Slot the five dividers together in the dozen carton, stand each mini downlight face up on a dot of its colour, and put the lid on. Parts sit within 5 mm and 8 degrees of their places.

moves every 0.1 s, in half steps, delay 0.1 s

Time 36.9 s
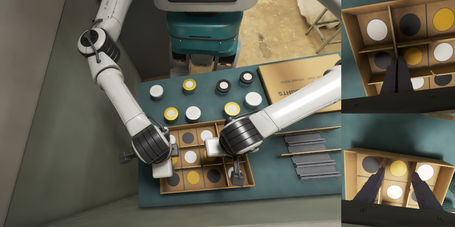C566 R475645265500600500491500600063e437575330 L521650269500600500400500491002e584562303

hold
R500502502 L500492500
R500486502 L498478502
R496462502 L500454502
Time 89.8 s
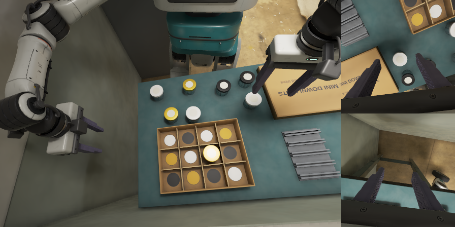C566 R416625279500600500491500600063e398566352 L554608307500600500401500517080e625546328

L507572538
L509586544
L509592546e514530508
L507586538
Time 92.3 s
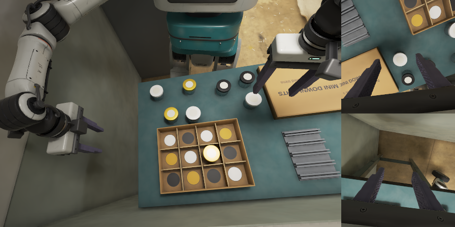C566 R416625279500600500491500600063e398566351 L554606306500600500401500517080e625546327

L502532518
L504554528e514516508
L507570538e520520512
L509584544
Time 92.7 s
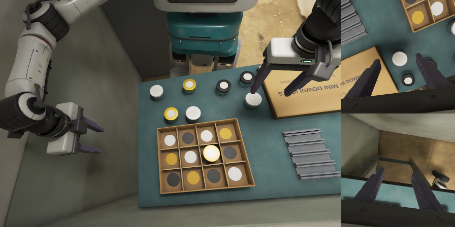C566 R416625279500600500491500600063e398566351 L554613309500600500401500517080e627549328

L509592546
L507586538
L504574526
L502556514
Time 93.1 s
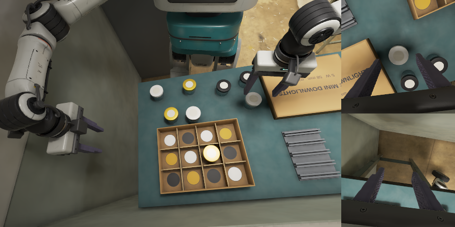C566 R416625279500600500491500600063e398566352 L556632318500600500401500517080e630556329

L500540508
L500520502
hold
L500500500
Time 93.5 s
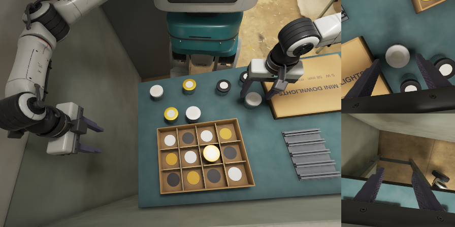C566 R416625279500600500491500600063e398566352 L556641320500600500401500517080e629560329

hold
L500498498
L500484492
L498468486e500480502
L496448478
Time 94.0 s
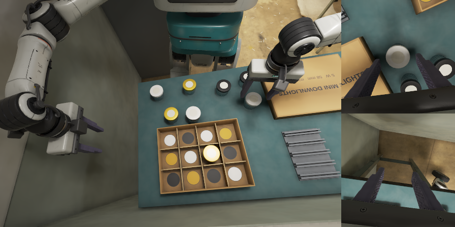C566 R416625279500600500491500600063e398566352 L556639320500600500401500517080e630559329

L495430470
L493414464
L493406460
L493412462e486462496
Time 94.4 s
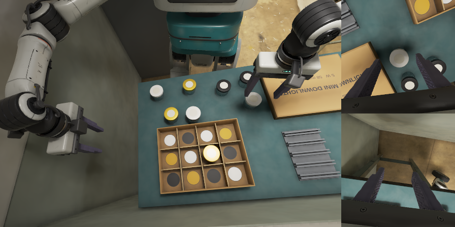C566 R416625279500600500491500600063e398566352 L555625313500600500401500517080e629553329

L493424468
L496444478500500500500
L498464484
L500482492
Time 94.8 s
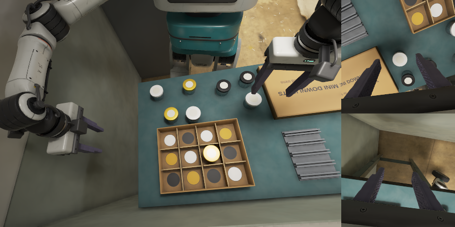C566 R416625279500600500491500600063e398566351 L554608307500600500401500517080e626547328

hold
hold
hold
L500516508
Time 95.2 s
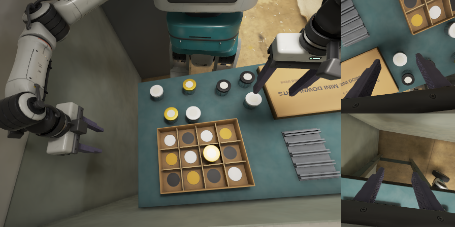C566 R416625279500600500491500600063e398566351 L554606306500600500401500517080e625546328

L502534518
L506554528
L507572538
L507586544e516528508
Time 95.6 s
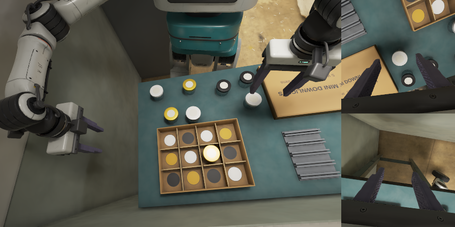C566 R416625279500600500491500600063e398566351 L554615310500600500401500517080e627549329

L507592544e512528506
L507584536
L504574528
L502556516
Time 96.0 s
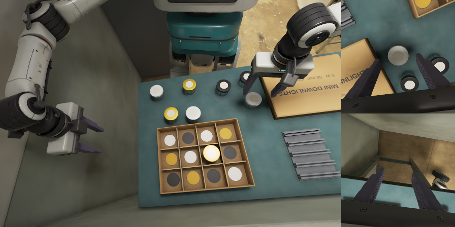C566 R416625279500600500491500600063e398566352 L556634319500600500401500517080e630556329

L502538508
L500520502
L500506500
hold
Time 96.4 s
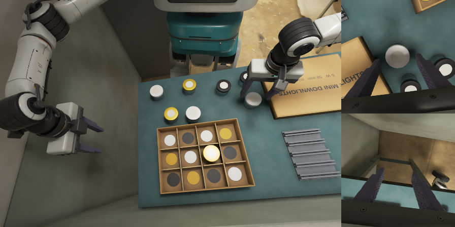C566 R416625279500600500491500600063e398566352 L556641320500600500401500517080e630560329

hold
hold
L498486494
L498468486
L496446478
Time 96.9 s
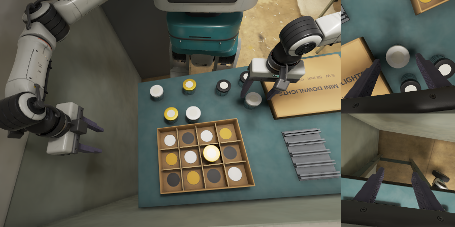C566 R416625279500600500491500600063e398566352 L556639320500600500401500517080e630559329

L495428470e492468500
L493414462e488460498
L493406460
L493412462
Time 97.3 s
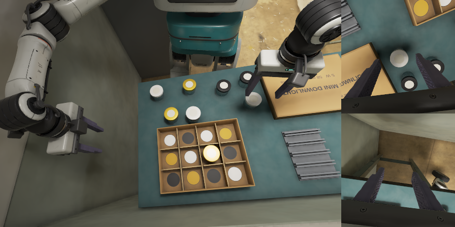C566 R416625279500600500491500600063e398566352 L555622312500600500401500517080e629553329

L493426468
L496446476
L498464484
L500482492
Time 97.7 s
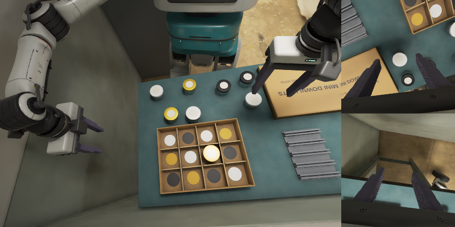C566 R416625279500600500491500600063e398566351 L554607306500600500401500517080e626547328

hold
L500500500
hold
L500502502
L500516508
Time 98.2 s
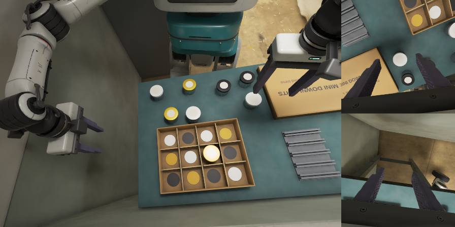C566 R416625279500600500491500600063e398566351 L554606306500600500401500517080e625546328

L502532516
L506552528e510514508
L507570538e516520510
L507584544e516530508
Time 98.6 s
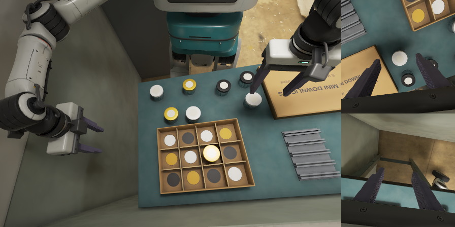C566 R416625279500600500491500600063e398566352 L554615310500600500401500517080e627549329

L509592544e512532506
L507586536e508532502
L504574528
L502556516
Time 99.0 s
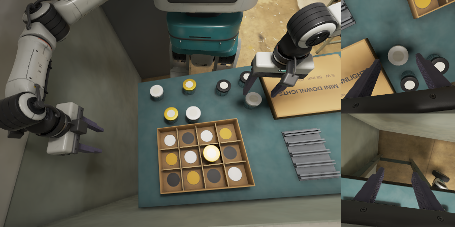C566 R416625279500600500491500600063e398566352 L556634319500600500401500517080e629555330

L500538508
L500520502
hold
hold
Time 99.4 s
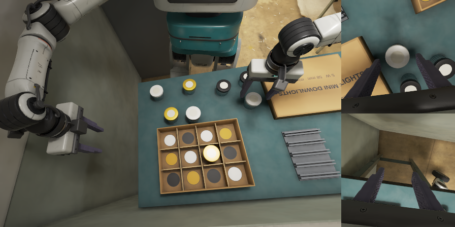C566 R416625279500600500491500600063e398566352 L556641320500600500401500517080e629559329

hold
L500500500
L500498500
L500486494
L498468486
L496448478
